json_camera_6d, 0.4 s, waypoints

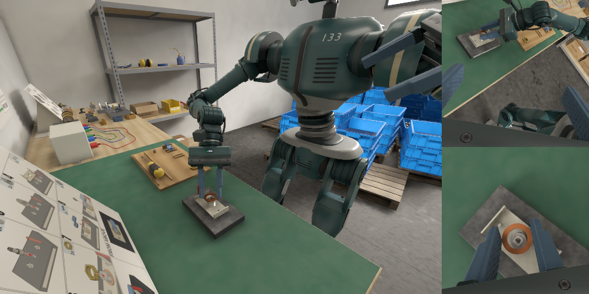R -27 120 511, 1 97 -24, -100 2 3, 33. L 270 -122 335, -73 36 59, 21 -70 69, 110. Base. Camera 388, -3 -91 -42
{"right": {"position": [-0.027, 0.120, 0.511], "rotation": [-0.032, -0.236, -0.971, -0.999, 0.018, 0.029], "gripper": 0.033}, "left": {"position": [0.270, -0.122, 0.335], "rotation": [-0.656, -0.621, -0.430, 0.209, -0.696, 0.687], "gripper": 0.110}, "base": [0.000, 0.000, 0.000]}

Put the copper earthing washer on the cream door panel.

{"right": {"position": [-0.027, 0.130, 0.518], "rotation": [-0.032, -0.237, -0.971, -0.999, 0.018, 0.029], "gripper": 0.000}, "left": {"position": [0.270, -0.122, 0.335], "rotation": [-0.656, -0.621, -0.429, 0.209, -0.696, 0.687], "gripper": 0.110}, "base": [0.000, 0.000, 0.000]}
